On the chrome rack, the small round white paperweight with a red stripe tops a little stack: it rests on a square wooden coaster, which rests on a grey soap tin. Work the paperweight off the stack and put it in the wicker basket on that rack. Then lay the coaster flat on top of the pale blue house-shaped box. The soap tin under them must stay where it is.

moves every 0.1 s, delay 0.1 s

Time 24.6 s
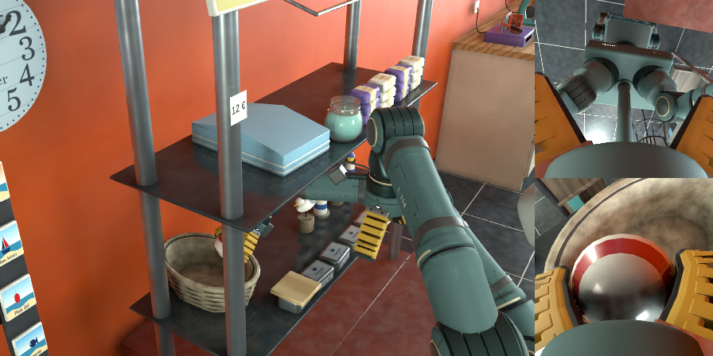C529 R475702531436569466454501589072e589668519 L546638446500600500558500582087e560629373

R484498504500496502500
hold
R500498501500500501500
hold
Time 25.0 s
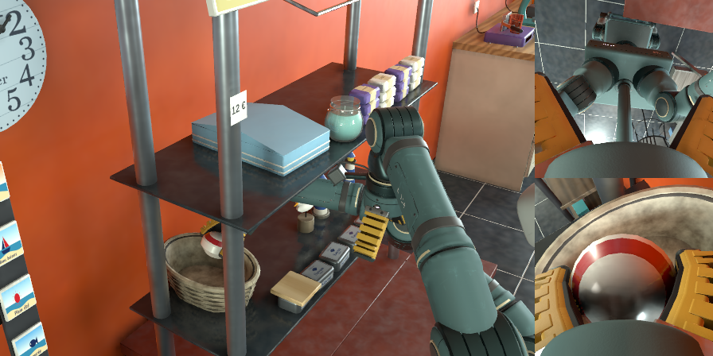C529 R470702533436567462449500586072e578678517 L546638446500600500558500582087e560629373

hold
R500506500502500496500
R500512500505500492500
R500519499508500488500
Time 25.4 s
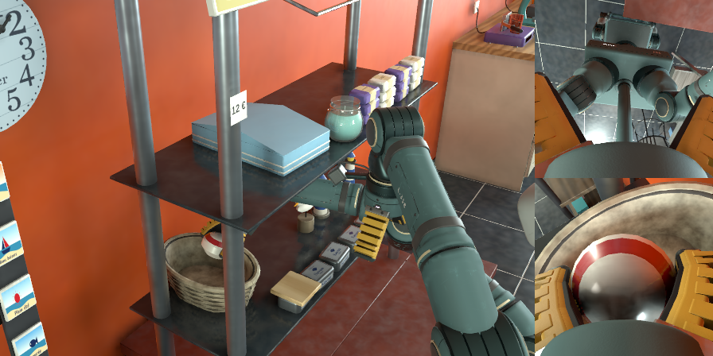C529 R470703533438570463449500586072e577678517 L547638446500600500558500582087e560629373

R500522499509500486500
R500524500509500485500
R500525500509500485500
R500524500508500486500
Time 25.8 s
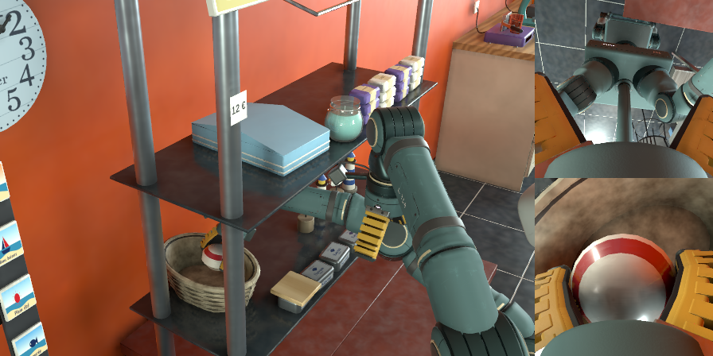C529 R470712533453584472449500586072e569682511 L546638446500600500558500582087e560629373

R501523500507500489500
R501521500505500493500
R501518500503500496500
R500516500
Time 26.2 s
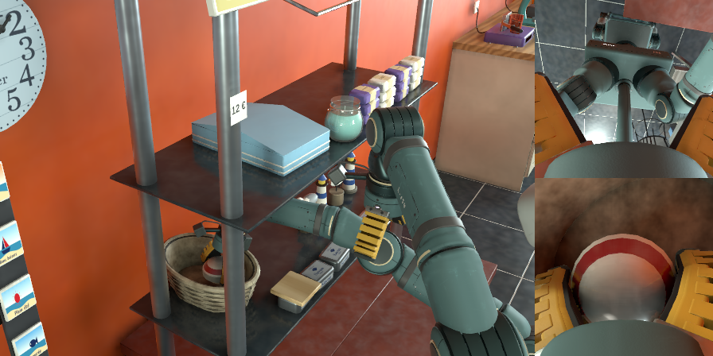C529 R470723533466592480449500586072e562689506 L546638446500600500558500582087e560629373

R500515500501500499510
R500510500
hold
hold
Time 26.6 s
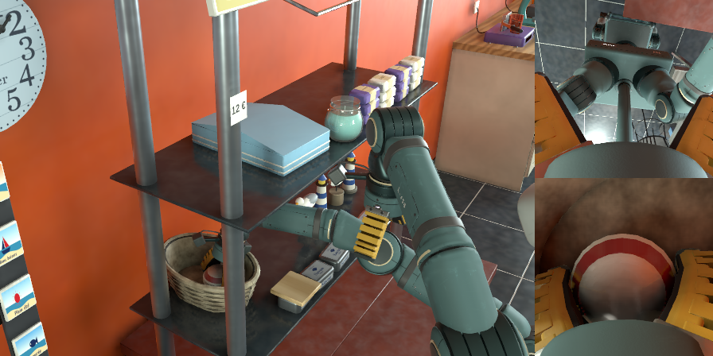C529 R470727533467592481449500586076e562689507 L546638446500600500558500582087e560629373

hold
hold
hold
hold
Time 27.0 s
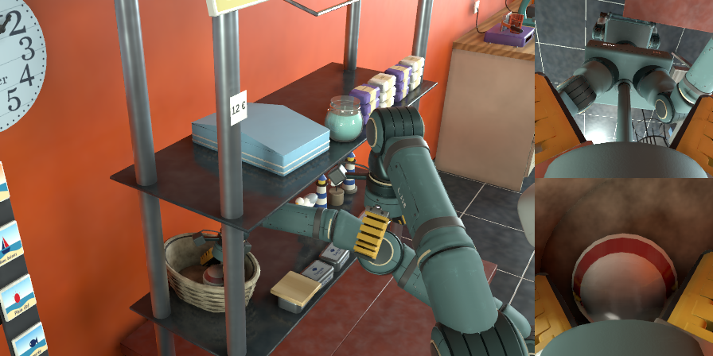C529 R470727533467592481449500586087e562689507 L546638446500600500558500582087e560629373

R500487500
R500474500499500501500
R501468499495500507500
R503471498492500513500
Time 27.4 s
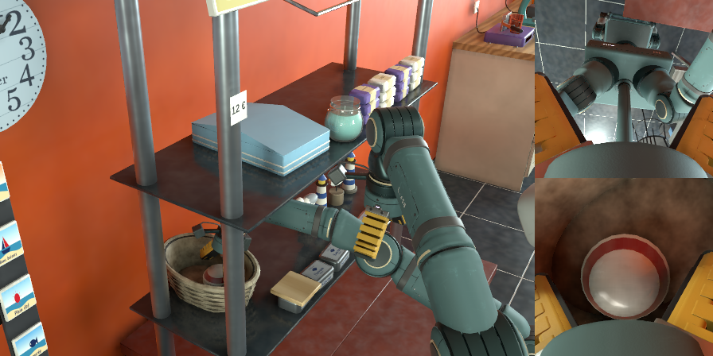C529 R470720533465592480449500586087e561689505 L546638446500600500558500582087e560629373

R505471499490501516500
R505471497489501517500
R509473496490503517500
R517475496491507516500e552470525
